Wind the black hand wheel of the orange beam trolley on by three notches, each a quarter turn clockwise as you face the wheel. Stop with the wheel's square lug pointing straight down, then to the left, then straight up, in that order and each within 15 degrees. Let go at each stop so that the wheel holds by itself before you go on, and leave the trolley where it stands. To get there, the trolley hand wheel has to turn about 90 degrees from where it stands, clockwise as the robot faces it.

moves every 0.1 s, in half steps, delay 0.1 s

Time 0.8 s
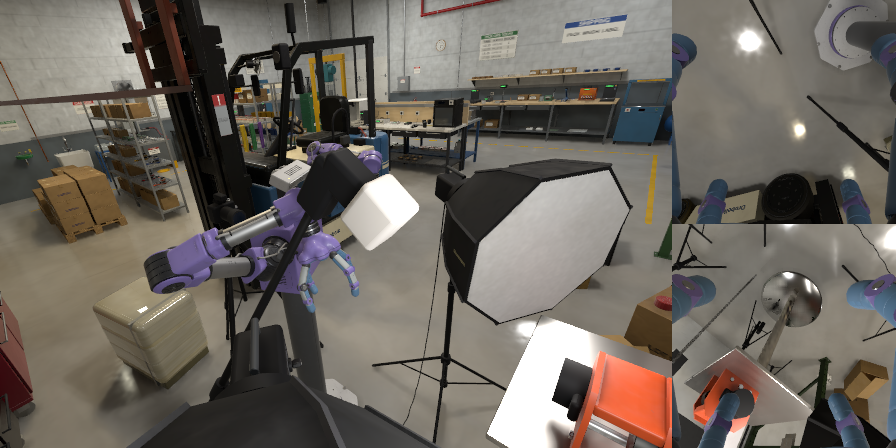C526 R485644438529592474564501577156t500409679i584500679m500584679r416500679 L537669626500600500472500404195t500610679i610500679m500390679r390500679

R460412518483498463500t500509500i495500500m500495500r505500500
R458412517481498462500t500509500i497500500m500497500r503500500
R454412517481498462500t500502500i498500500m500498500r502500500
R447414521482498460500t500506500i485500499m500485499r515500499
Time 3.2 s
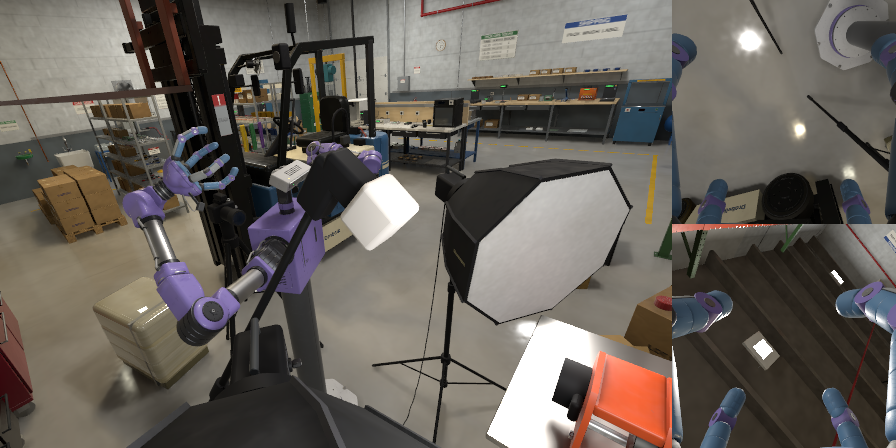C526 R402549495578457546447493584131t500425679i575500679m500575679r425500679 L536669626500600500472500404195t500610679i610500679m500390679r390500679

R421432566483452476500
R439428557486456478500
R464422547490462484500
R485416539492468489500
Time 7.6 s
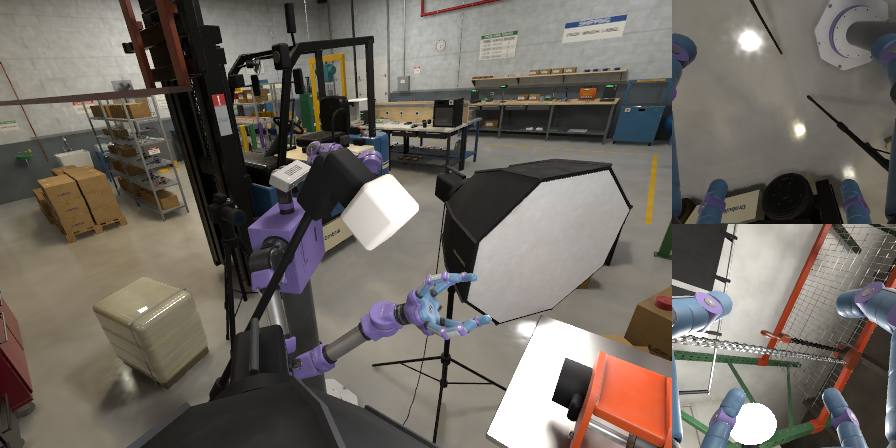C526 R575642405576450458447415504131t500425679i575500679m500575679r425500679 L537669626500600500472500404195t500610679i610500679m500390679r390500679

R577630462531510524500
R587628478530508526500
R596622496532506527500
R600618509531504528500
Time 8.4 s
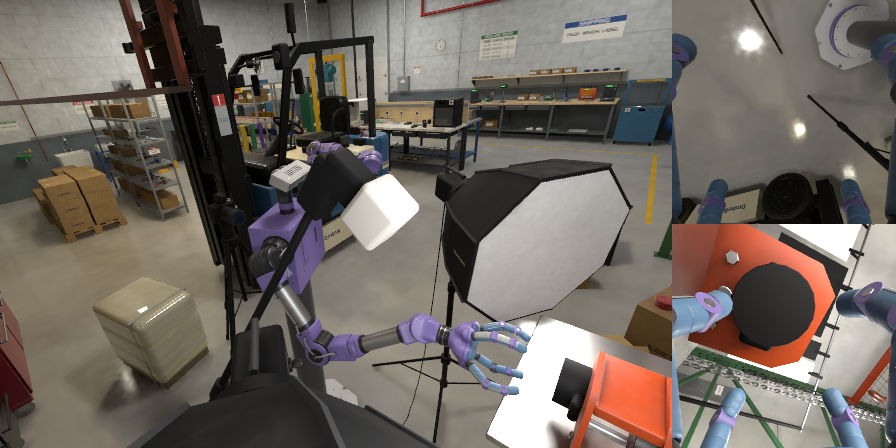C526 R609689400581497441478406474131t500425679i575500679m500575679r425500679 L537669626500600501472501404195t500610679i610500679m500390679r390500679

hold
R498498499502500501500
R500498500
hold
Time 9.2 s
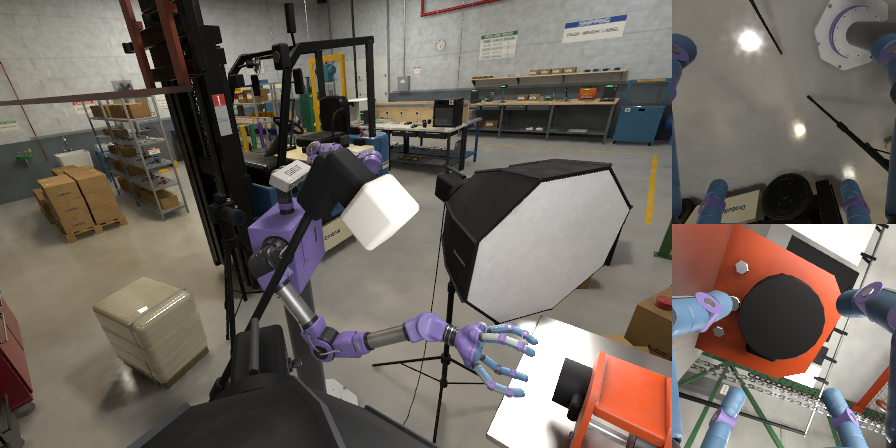C526 R613691399579500438481405475131t500425679i575500679m500575679r425500679 L536669626500600500472500404195t500610679i610500679m500390679r390500679

R568504457493514505500
R561502457496508505500
R551502460
R536500467
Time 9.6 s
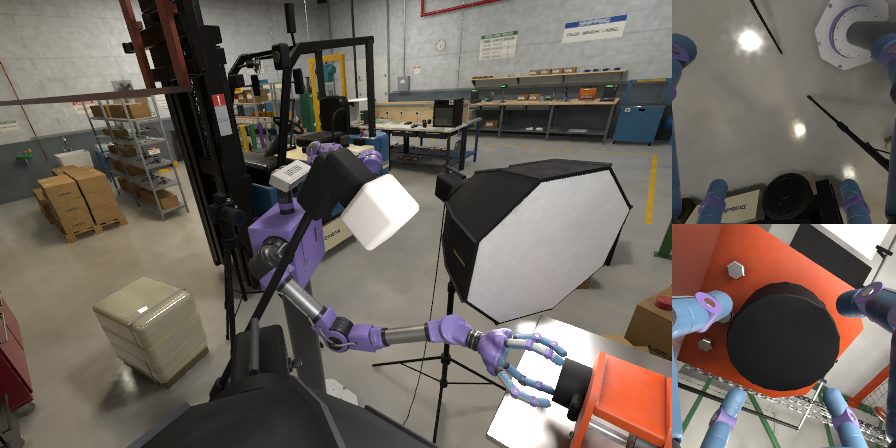C526 R626692390574500432482403481131t500425679i575500679m500575679r425500679 L537669626500600500472500404195t500610679i610500679m500390679r390500679

R526500475
hold
R504500497500500500500
hold
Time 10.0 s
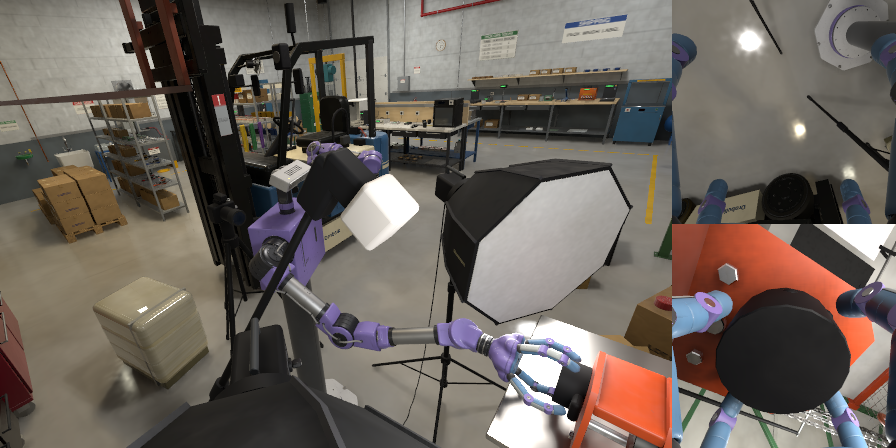C526 R631692386574500432482403481131t500425679i575500679m500575679r425500679 L537669626500600500472500404195t500610679i610500679m500390679r390500679

Rt500508500i493500500m500493500r507500500
Rt500513500i488500500m500488500r512500500
Rt500512500i488500500m500488500r512500500
Rt500501500i494500500m500494500r506500500
Rt500508499i489500499m500490499r510500499
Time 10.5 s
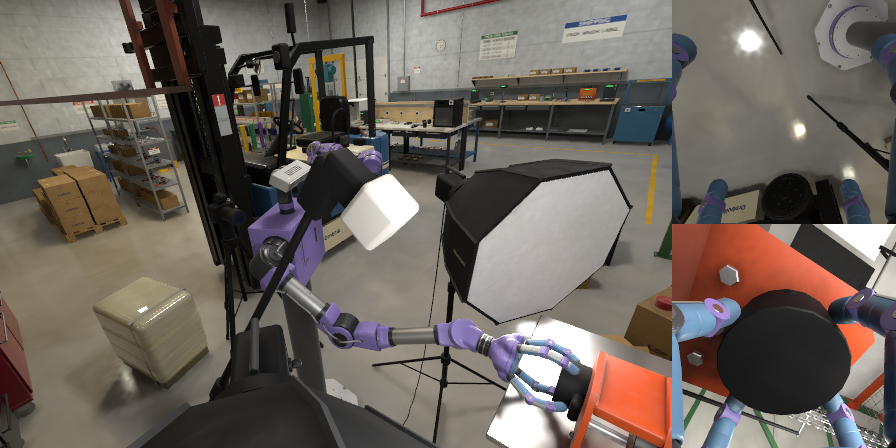C526 R631692386574500432482403481112t500433679i567500679m500565679r435500679 L537669626500600500472500404195t500610679i610500679m500390679r390500679

Rt500521496i472499494m500474494r526500494
Rt500532491i457500486m500460487r541500487
R500498500
R500498500505500494500i458499487
R500498500532500471500
R498498499558500446500
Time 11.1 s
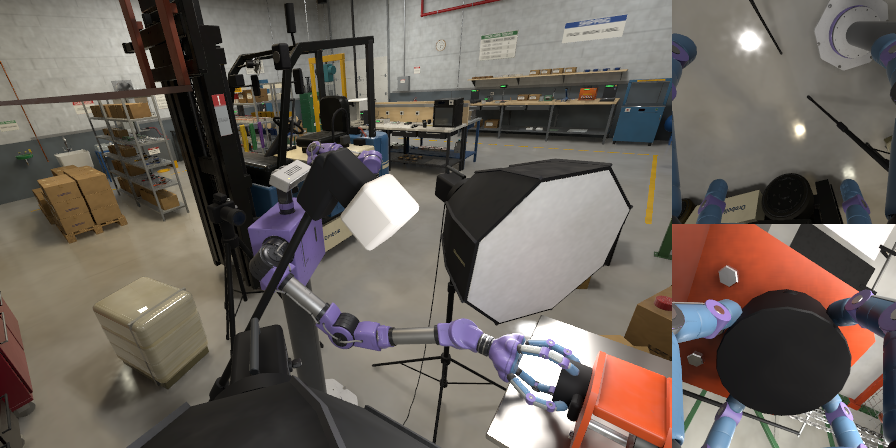C526 R631692386574500432481404479108t500435678i564501678m500563678r437500678 L537669626500600500472500404195t500610679i610500679m500390679r390500679

R498498499570500434500
R500496500573500433500
R500496500573500433500
R500496500571502432500
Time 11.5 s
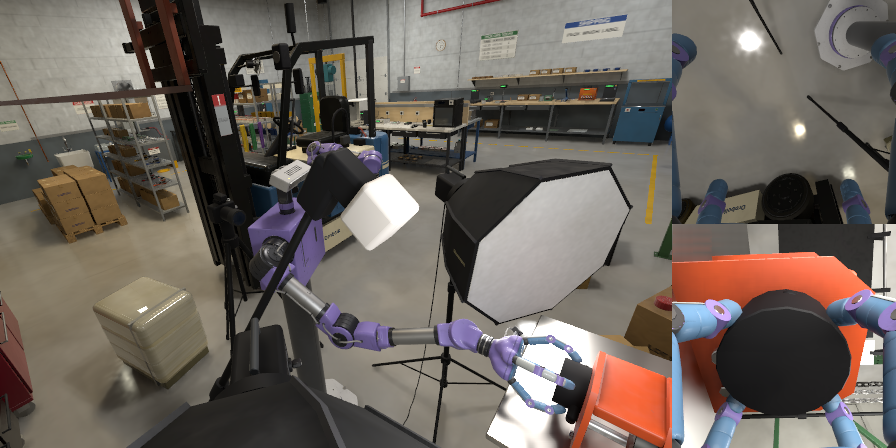C526 R631692386574500432447439442108t500435678i564500678m500562678r437500678 L537669626500600500472500404195t500610679i610500679m500390679r390500679

R500496500571502432500
R500496500573500433500i459498487m501461488
R498496499561500443500t500518496i475498494m501476494r525500494
R498494499534502468500t500503500i496500500m500496500r505500500
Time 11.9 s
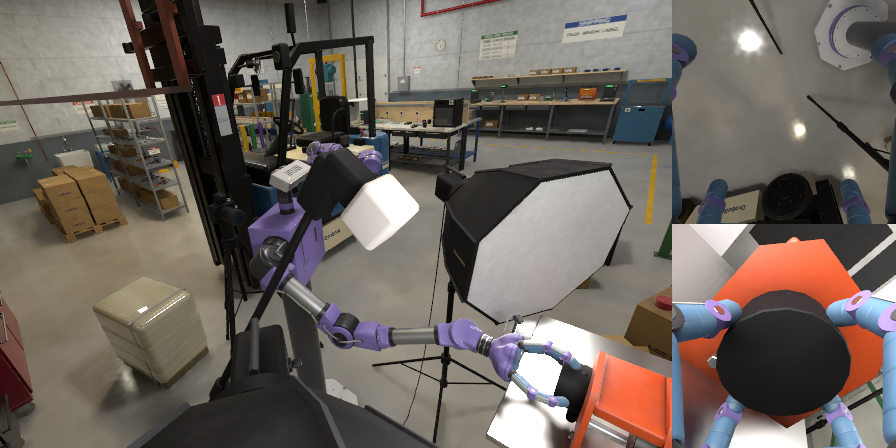C526 R631692386574500433433506426108t500435678i564501678m499563678r437500678 L537669626500600500472500404195t500610679i610500679m500390679r390500679

Rt500498500i502500500m500502500r499500500
R500496500t500496500i504500500m501503500r498500500
R500498500500500500500t500493500i509500500m501508500r494500500
Rt500493500m501509500r495500500
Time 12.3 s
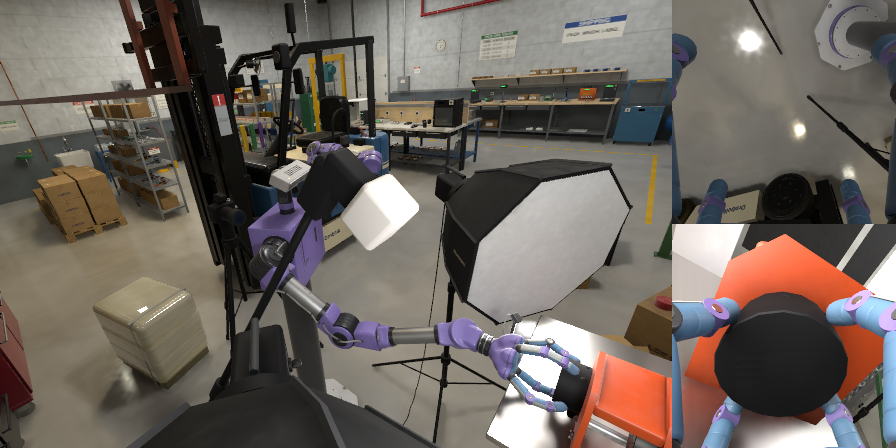C526 R631692386573500432434526429114t500432678i565500678m499565678r431500678 L537669626500600500472500404195t500610679i610500679m500390679r390500679

Rt500497500m501506500
hold
R500504500488500510500r500500501
R500504500463500535500
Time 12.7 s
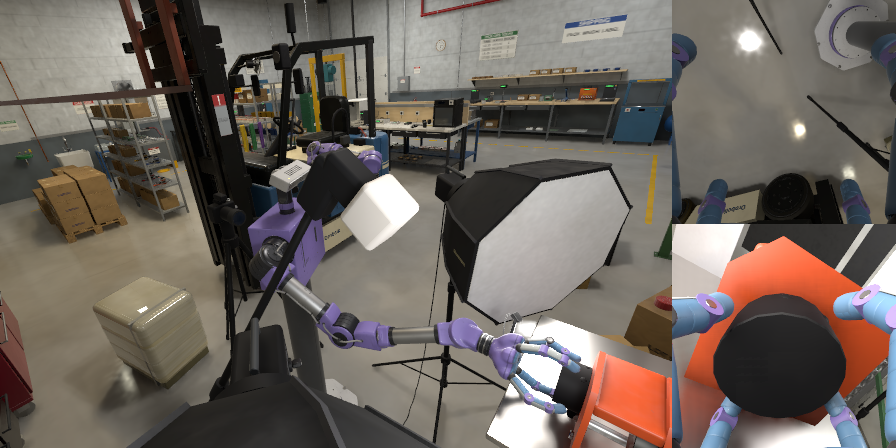C526 R631691386573500432434526429127t500427678i573500678m500573678r427500678 L537669626500600500472500404195t500610679i610500679m500390679r390500679

R500502500439500557500r501500500
R500500500428500565500
R500500500427500567500
R500502500429500568500
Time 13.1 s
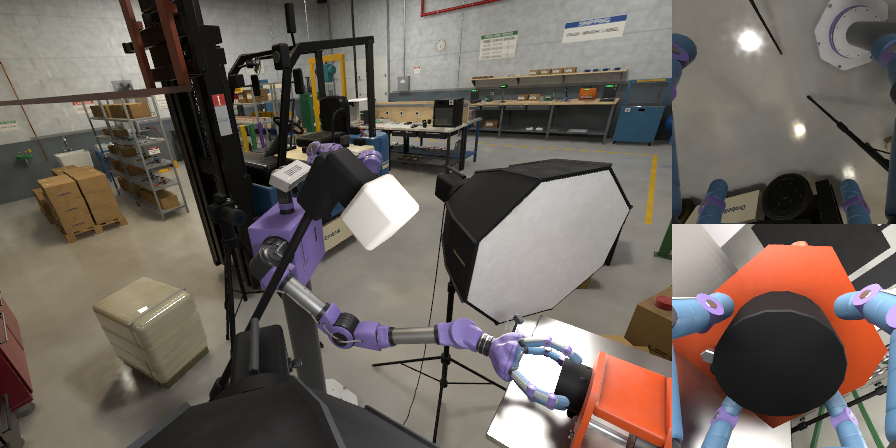C526 R631692386573500432434476429126t500427678i573500678m500573678r427500679 L537669626500600500472500404195t500610679i610500679m500390679r390500679

R500500500429500568500
R500500500427500567500
R500500500427500567500
R500500500443500552500
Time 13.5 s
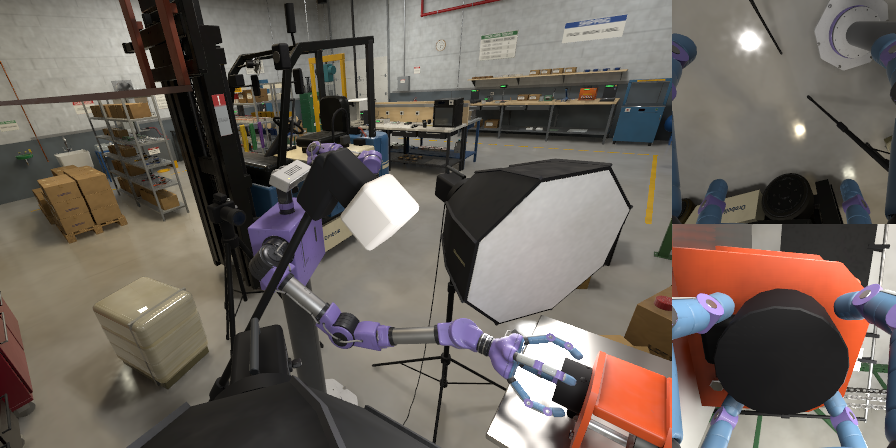C526 R631692386573500432461418458126t500427678i573500678m500573678r428500679 L537669626500600500472500404195t500610679i610500679m500390679r390500679

R500498500472500526500
R500500500
hold
hold
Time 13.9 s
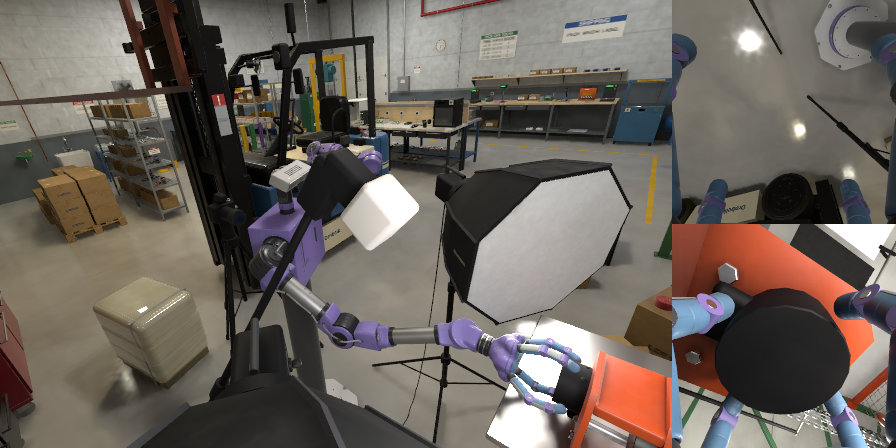C526 R631692386573500432482403482126t500427678i573500678m500573678r428500679 L537669626500600500472500404195t500610679i610500679m500390679r390500679

Rt500512500i488500500m500488500r512500500
hold
Rt500511500i488500500m500488500r511500500
Rt500506499i491499499m500492499r508500499
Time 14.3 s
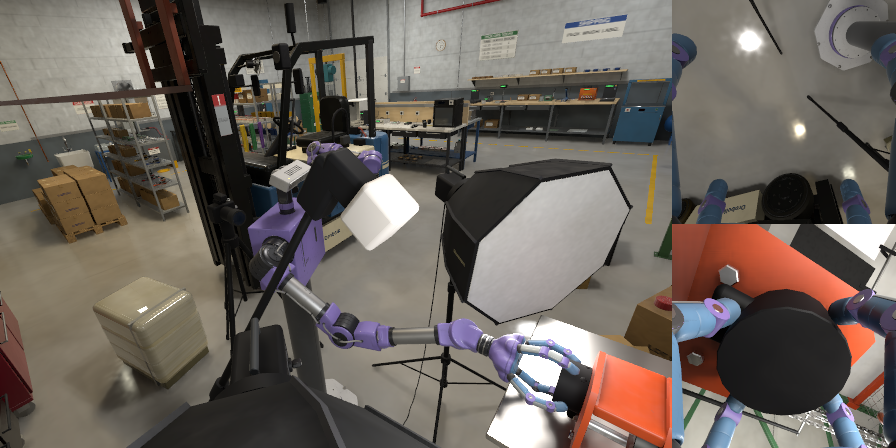C526 R631692386573500432482403481111t500434679i566501679m500564679r435500679 L537669626500600500472500404195t500610679i610500679m500390679r390500679

Rt500518496i474499494m500476494r525500494
Rt500530492i458499487m500461488r540500487
R500498500516500486500t500531491i457499486m500460487r541500486
R497498501544500459500t500530492
R499498502565500440500r540499487
R499496502571500432500i458499487
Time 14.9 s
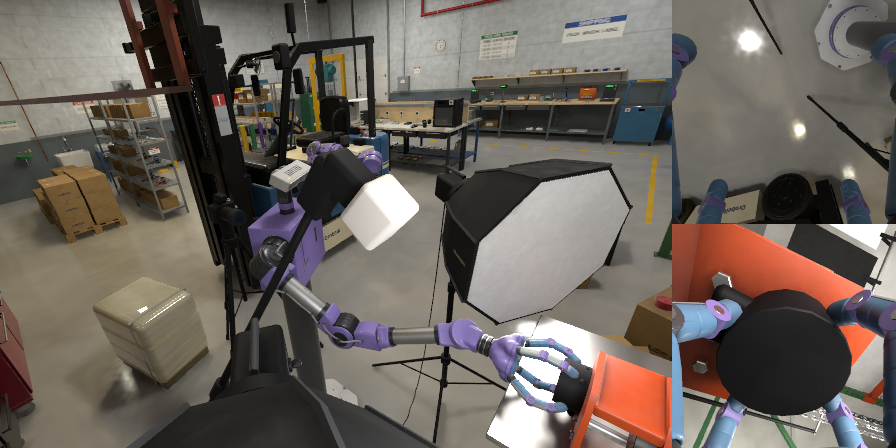C526 R631692386574500432471410468108t500435678i565501678m500562678r437501678 L537669626500600500472500404195t500610679i610500679m500390679r390500679

R499496502573500433500
R499496502573500433500
R497496501571500432500
R499496502571500432500
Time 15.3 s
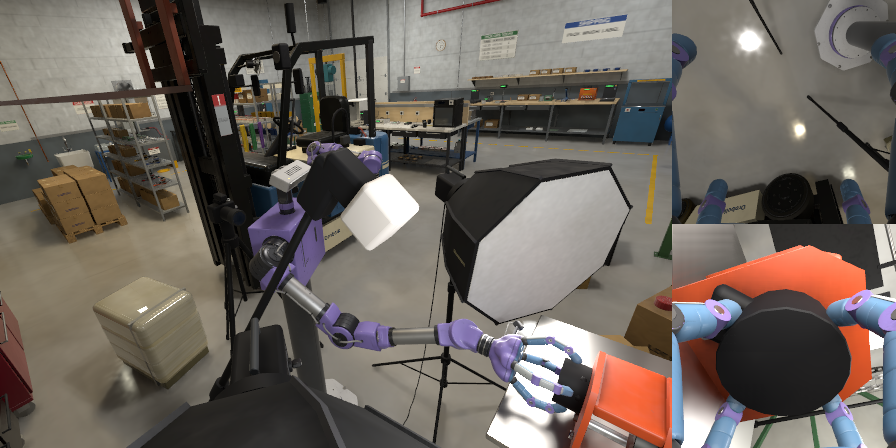C526 R631692386574500432438460432108t500435678i564501678m500562678r437500678 L537669626500600500472500404195t500610679i610500679m500390679r390500679

R499494502573500433500t500527493i462498489m501465490r537499489
R497494501552502452500t500512498i482499497m500483497r517500497
R497494501522502477500t500499500i501500500m500500501r500500501
Rt500497500i503500500m500502500r498500500
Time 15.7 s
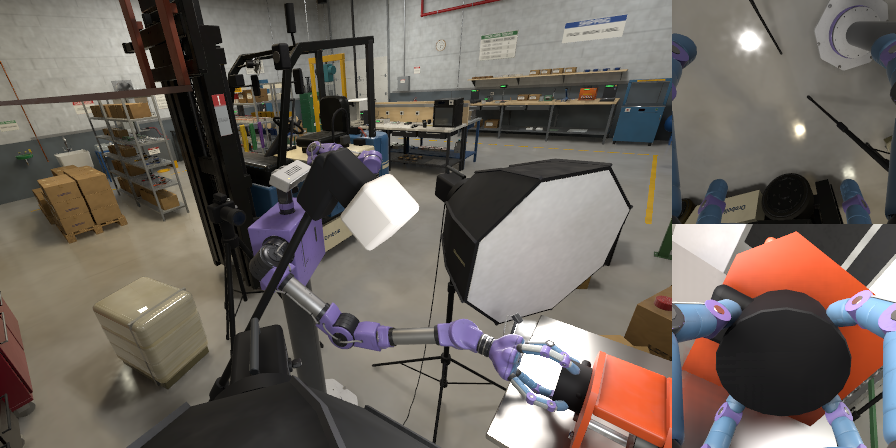C526 R631692386574501432434523428108t500435678i564501678m499563678r436500678 L537669626500600500472500404195t500610679i610500679m500390679r390500679

Rt500496500i505500500m501504500r497500500
Rt500493500i508500500m502508499r495499499
Rt500495501m501509500r495499500
Rt500498500i504499500m500505500r496499500
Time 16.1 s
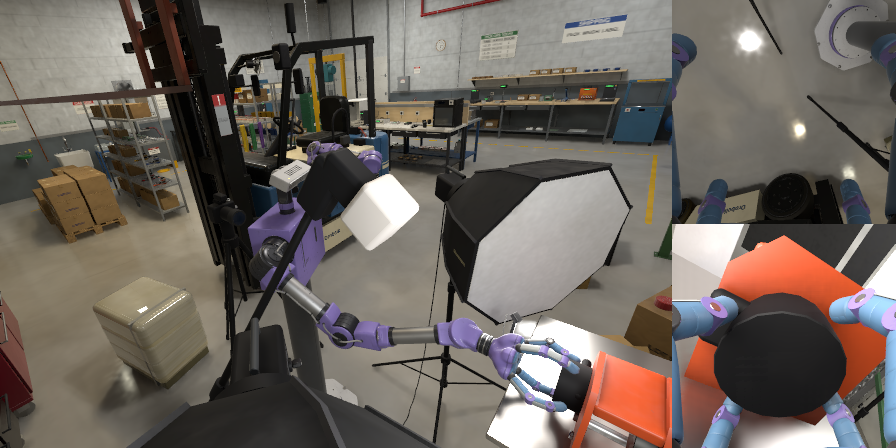C526 R631691386573500432434526429122t500428679i570501679m500570678r429500679 L537669626500600500472500404195t500610679i610500679m500390679r390500679

Rr499500500
R500504500480500519500
R500502500451500545500
R500502500433500563500
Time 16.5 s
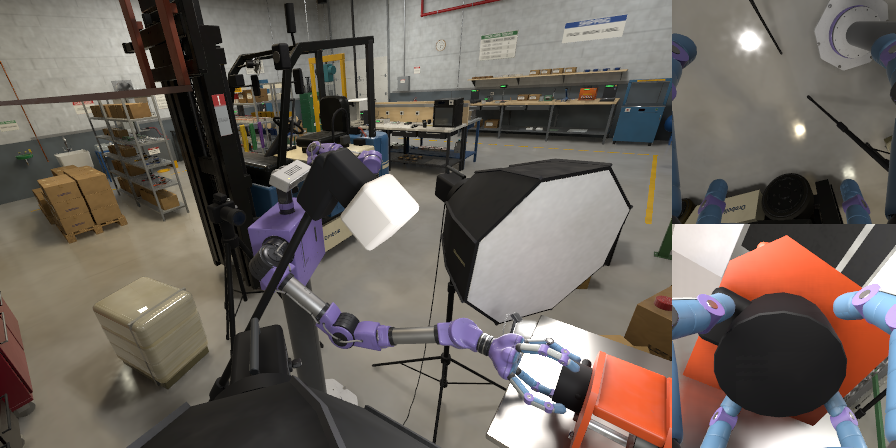C526 R631692386573500432433513427126t500428679i573500678m500573679r427500679 L537669626500600500472500404195t500610679i610500679m500390679r390500679

R500500500429500568500
R500500500427500567500
R500500500427500567500
R500502500429500568500
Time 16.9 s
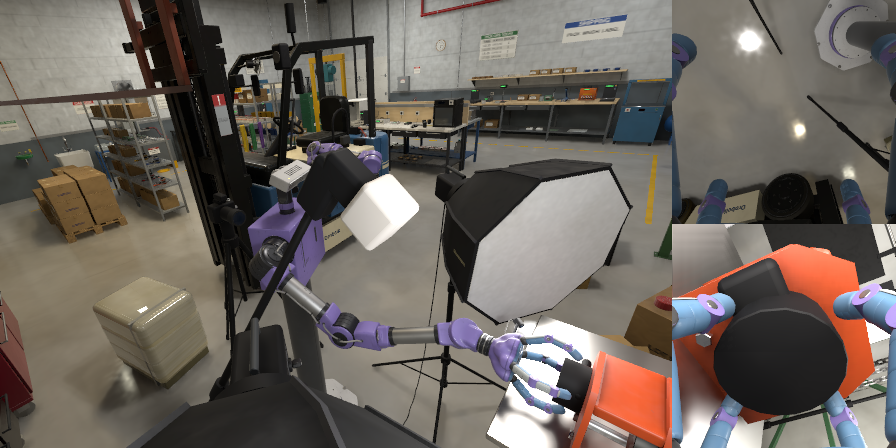C526 R631692386573500432440453436126t500428679i573500678m500573679r427500679 L537669626500600500472500404195t500610679i610500679m500390679r390500679

R500500500429500568500
R500498500431500564500
R500500500455500542500
hold
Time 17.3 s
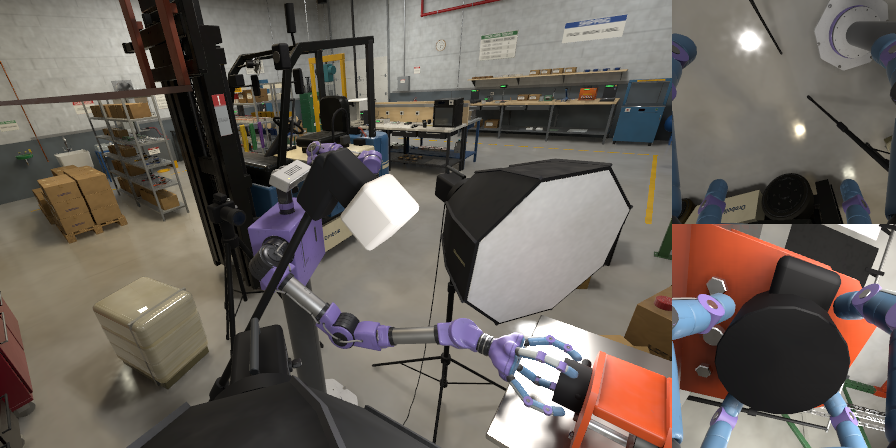C526 R631692386573500432479405478126t500428679i573500678m500573679r427500679 L537669626500600500472500404195t500610679i610500679m500390679r390500679

R500500500
R500500500500500500500
hold
hold
Rt500511500i489500500m500489500r511500500
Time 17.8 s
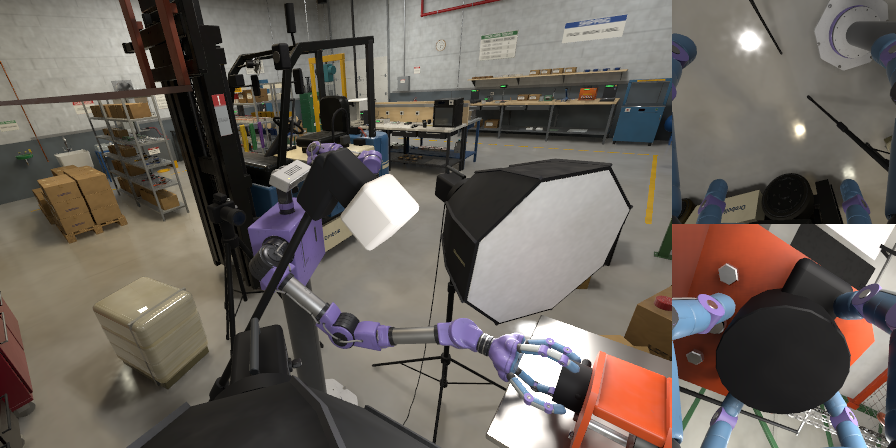C526 R631692386573500432482403481126t500428679i573500678m500573679r427500679 L537669626500600500472500404195t500610679i610500679m500390679r390500679

Rt500512500i488500500m500488500r512500500
Rt500511500i488500500m500488500r512500500
Rt500505499i492499499m500493499r507500499
Rt500517496i475499495m500477495r523500495
Rt500529492i459499487m500462488r538500488
R500498500513500486500t500531491i457499486m500460487r540500487
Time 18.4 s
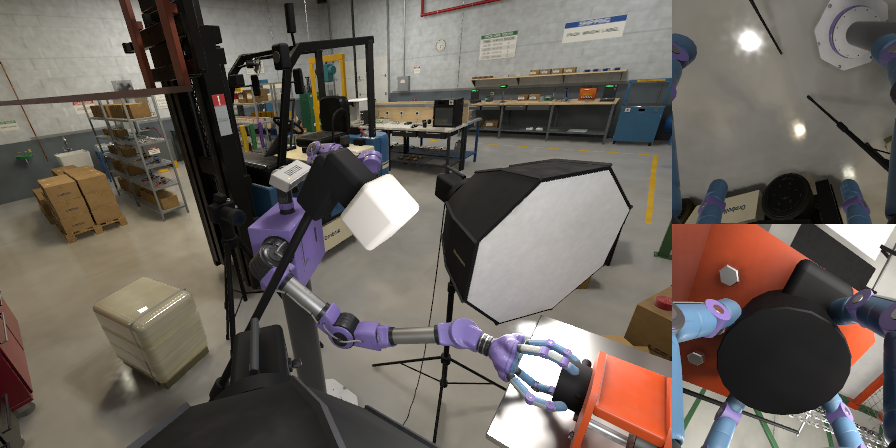C526 R631692386573500432482403481109t500434679i565500679m500563678r436500679 L537669626500600500472500404195t500610679i610500679m500390679r390500679

R500498500541500462500t500530492
R498496499562500441500i458499487
R498496499570500434500m500461488
R500496500571500432500
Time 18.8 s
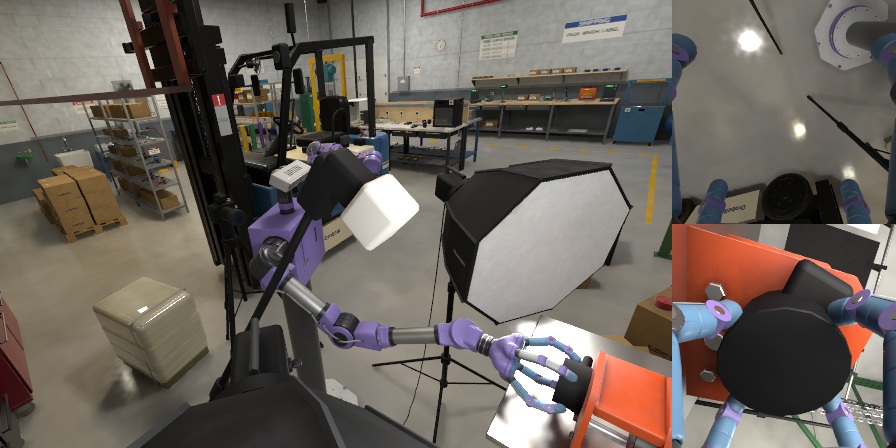C526 R631692386573500432461418458108t500435678i565500678m500563678r437500678 L537669626500600500472500404195t500610679i610500679m500390679r390500679

R500496500572500431500
R500496500574500431500
R498496499573500433500
R498496499571502432500
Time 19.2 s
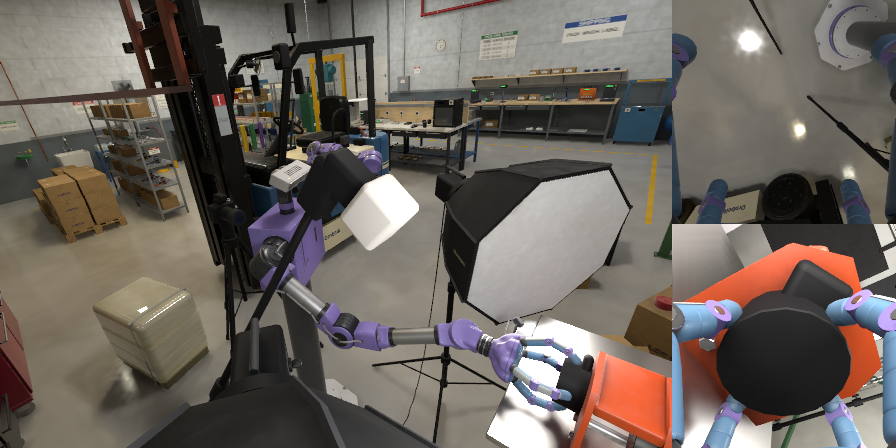C526 R631692386574500432435476428108t500435678i564500678m499563678r437500678 L537669626500600500472500404195t500610679i610500679m500390679r390500679

R498496499551502449500
R498494499525500477500
R498494499505500494500
Ri459497487m502461488
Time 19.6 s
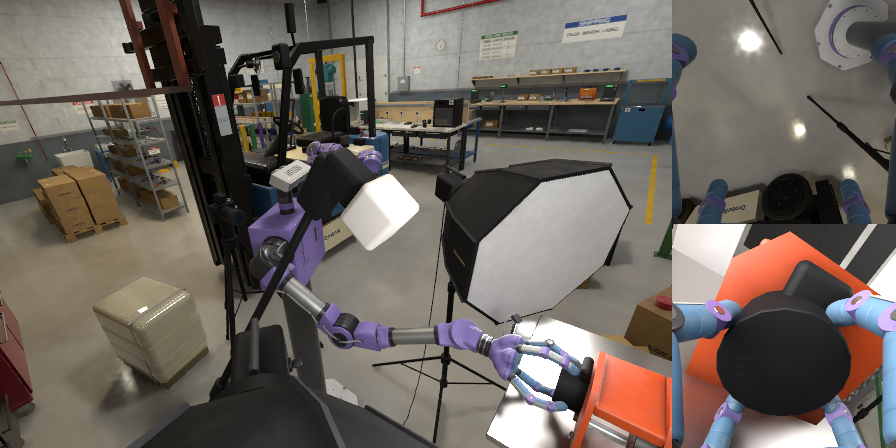C526 R631692386574501433435526429108t500436678i564501678m499563678r437500678 L537669626500600500472500404195t500610679i610500679m500390679r390500679

R498494499498502499500
hold
hold
Rt500521495i470498492m502472493r529500493
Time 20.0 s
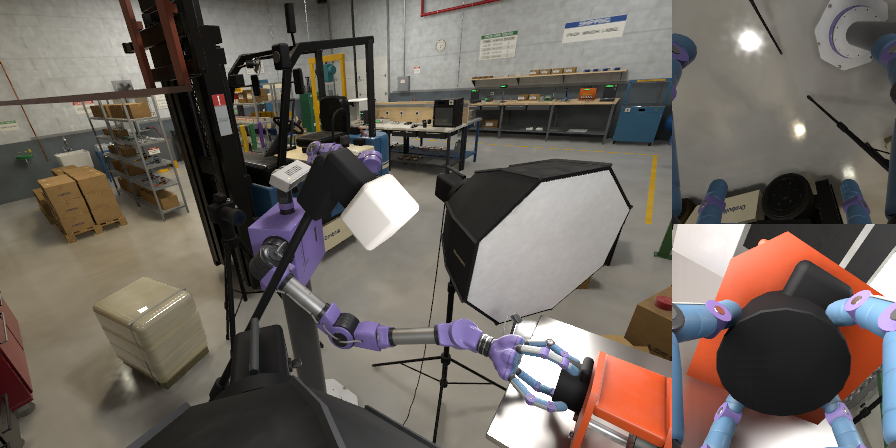C526 R631692386574500433435527429108t500436678i564500678m499563678r437500678 L537669626500600500472500404195t500610679i610500679m500390679r390500679

Rt500506499i491499499m501491499r509500499
Rt500499500i501500500m500501500r499500500
Rt500497500i503500500m500503500r497500500
Rt500495500i506500500m501506500r496500500
Rt500492500i508500500m502509500r495500500
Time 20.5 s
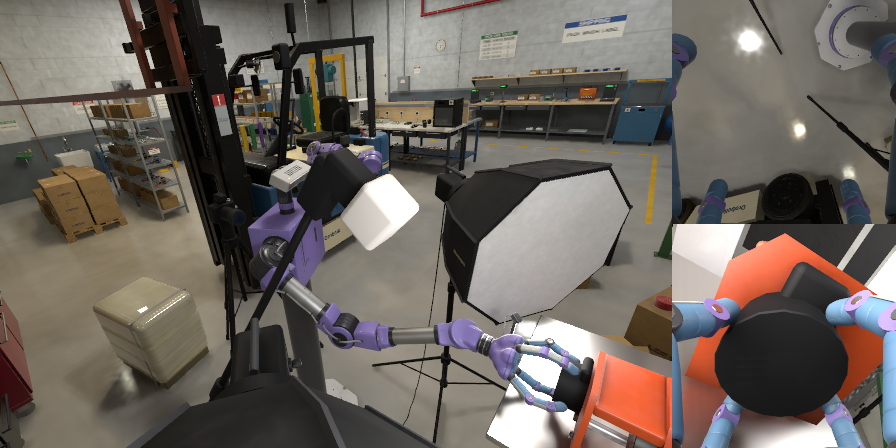C526 R631691386574500432435526429114t500432678i566500679m498566678r431499678 L537669626500600500472500404195t500610679i610500679m500390679r390500679

Rt500495500r496501500
Rt500498500m501504500
R496504505t500495500i507500500m500507500r493500500
R480504519t500493500i509500500m500508500r492500500
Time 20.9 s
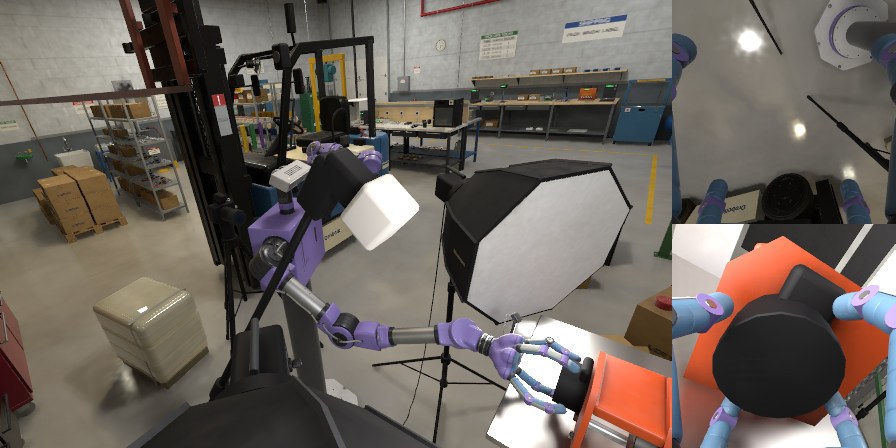C526 R631691386573500432435526429127t500427678i572500679m500573678r427500678 L537669626500600500472500404195t500610679i610500679m500390679r390500679

R464502533
R446500542
R434500543
R421502539
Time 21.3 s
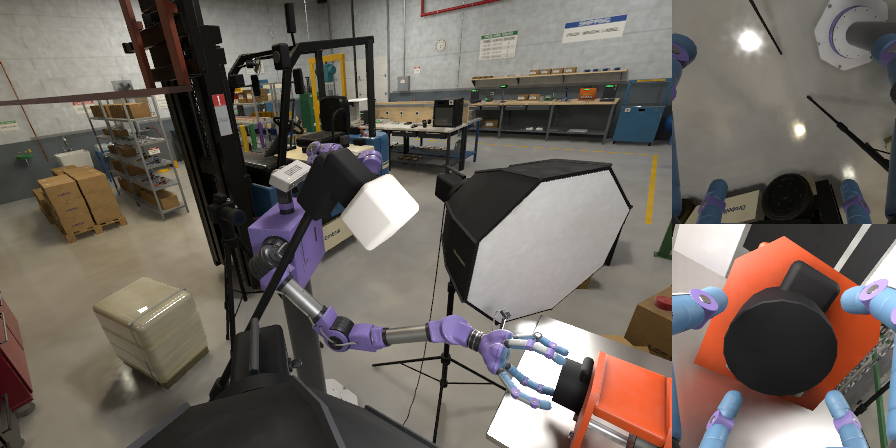C526 R624692392574500432435526429141t500420678i580500679m500580678r419500678 L537669626500600500472500404195t500610679i610500679m500390679r390500679

R418500531
R430500521
R446500514
R470502507
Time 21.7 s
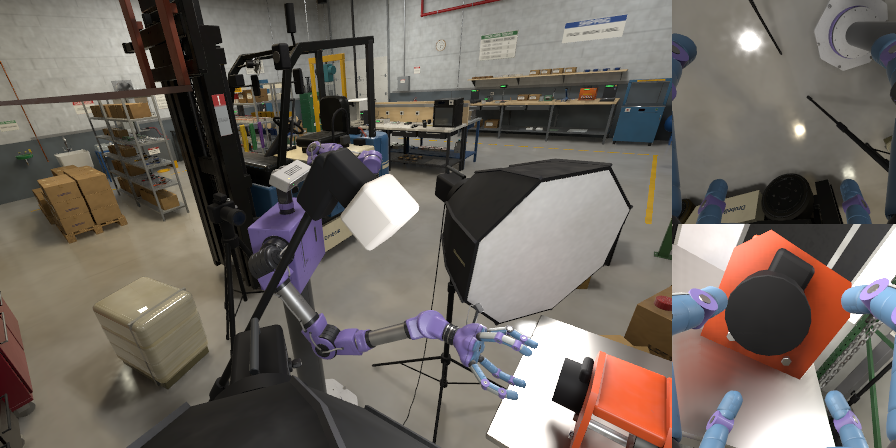C526 R608692399574500432435526429141t500420678i581500679m500581678r419500678 L537669626500600500472500404195t500610679i610500679m500390679r390500679

hold
hold
hold
hold
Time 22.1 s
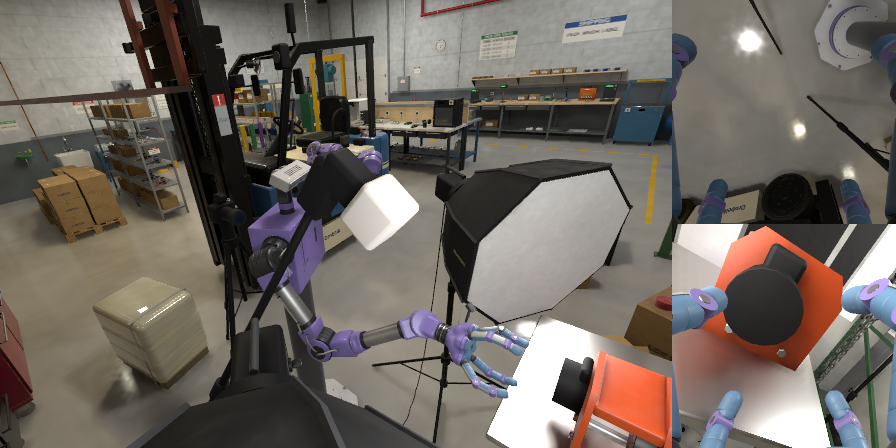C526 R605692399574500432435526429141t500420678i581500679m500581678r419500678 L537669626500600500472500404195t500610679i610500679m500390679r390500679

hold
hold
hold
hold
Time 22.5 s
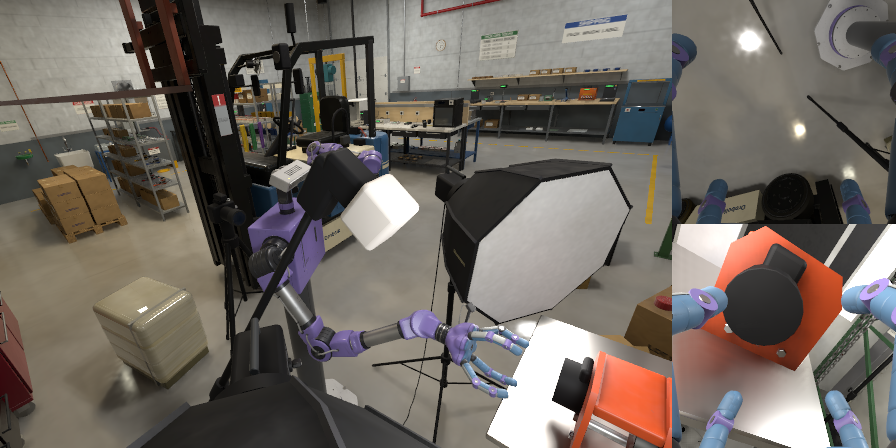C526 R604692399573500432435526429141t500420678i581500679m500581678r419500678 L537669626500600500472500404195t500610679i610500679m500390679r390500679

hold
hold
hold
hold
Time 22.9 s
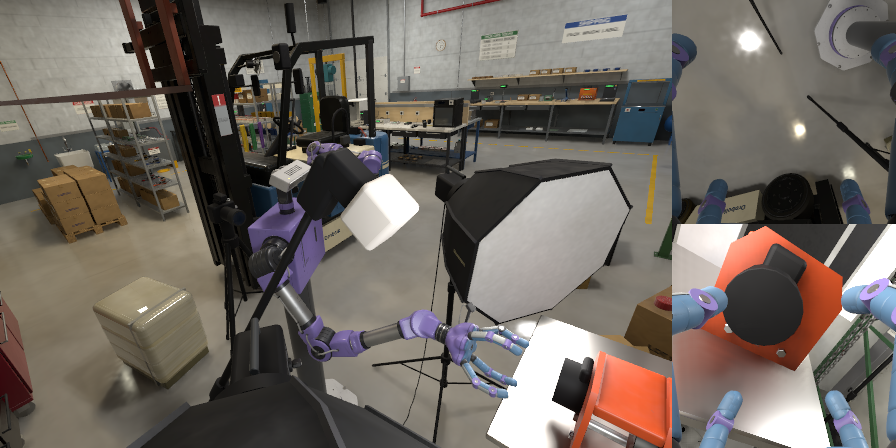C526 R605692399573500432435526429141t500420678i581500679m500581678r419500678 L537669626500600500472500404195t500610679i610500679m500390679r390500679

done
